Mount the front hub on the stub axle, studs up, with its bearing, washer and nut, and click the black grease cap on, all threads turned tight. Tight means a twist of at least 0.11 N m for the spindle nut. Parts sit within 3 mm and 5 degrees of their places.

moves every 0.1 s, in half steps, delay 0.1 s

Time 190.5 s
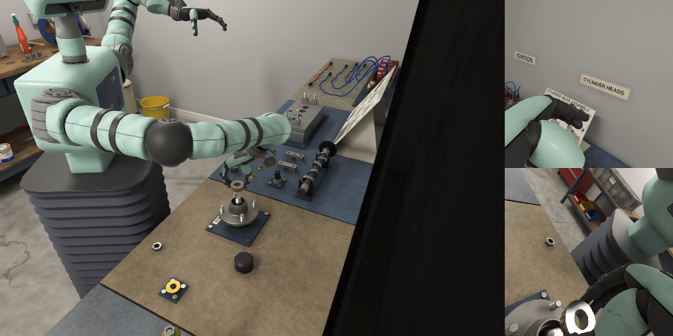C535 R489643430500600499401500513033t513515605i517561605m503560605e459583384 L467559517548552429414511450081t513510603i518411604m503411605e380545594

hold
hold
hold
hold
hold
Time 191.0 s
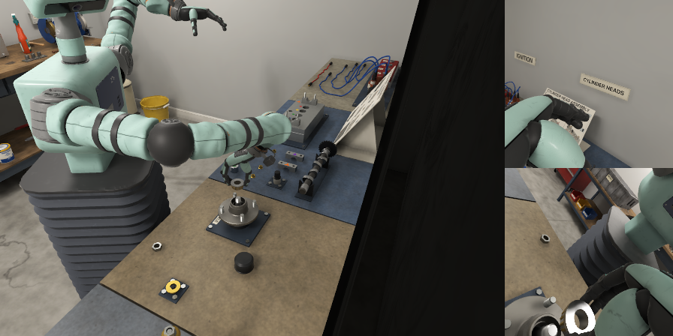C535 R489644431499600500401499515033t513515605i517561605m503560605e459583385 L467559516548552429414511450081t513510603i518411604m503411605e380545594

R498498497
hold
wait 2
R499514498502500499500
R499532498504500499500
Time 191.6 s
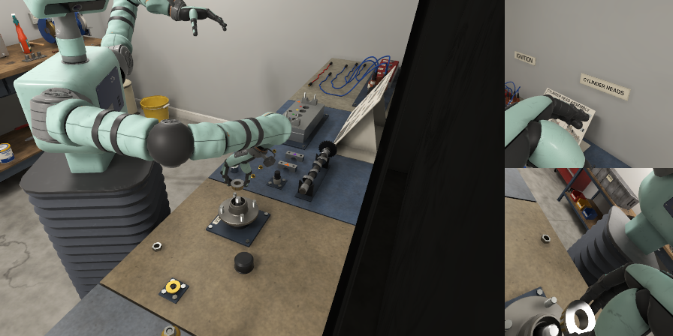C535 R489644431499600500401499515033t513515605i517561605m503560605e459583385 L467559516548552429414511450081t513510603i518411604m503411605e380545594

R498534497
R498530497
R499524498502500499500
R497520500
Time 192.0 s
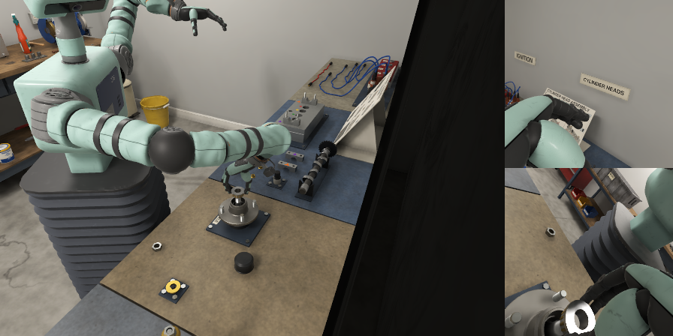C535 R489651431500600502401499515033t513515605i517561605m503560605e459588385 L467559516548552429414511450081t513510603i518411604m503411605e380545594

R497518500
R499516498
R499516498
R497514500
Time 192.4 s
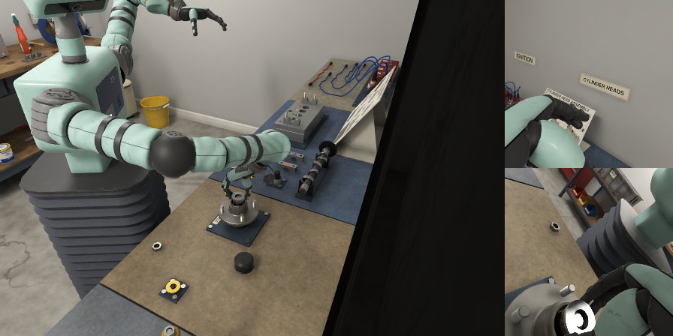C535 R489656431500600502401500515033t513515605i517561605m503560605e459591386 L467559516548552429414511450081t513510603i518411604m503411605e380545594

R497508500
hold
hold
Rt501509499i500494499m501498500
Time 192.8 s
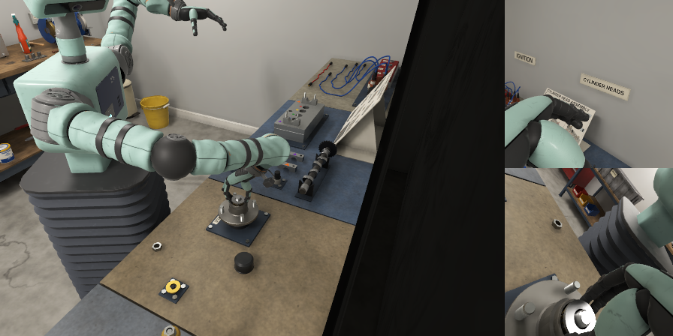C535 R489659431500600502401500515032t513515605i517561605m503560605e459592386 L467559516548552429414511450081t513510603i518411604m503411605e380545594

Rt500503500i500498500m500499500
Rt500499500i500501500m500501500
Rt500499500i500501500
Rt500498500i500502500m500502500
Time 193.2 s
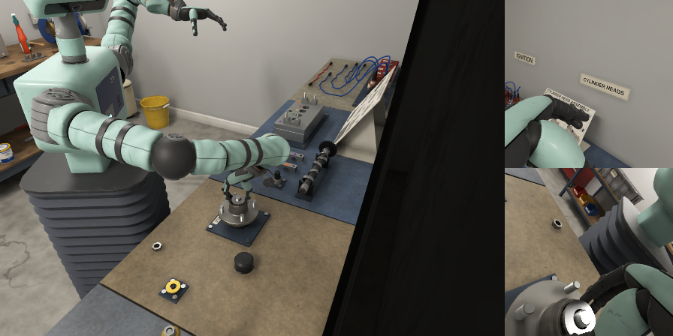C535 R489659431500600502401500515035t513513605i518562606m503560605e459592386 L467559516548552429414511450081t513510603i518411604m503411605e380545594

Rt500498500i500502500m500503500
Rt500496500i500504500m500505500
Rt500498500m500505500
Ri500503500m500505500
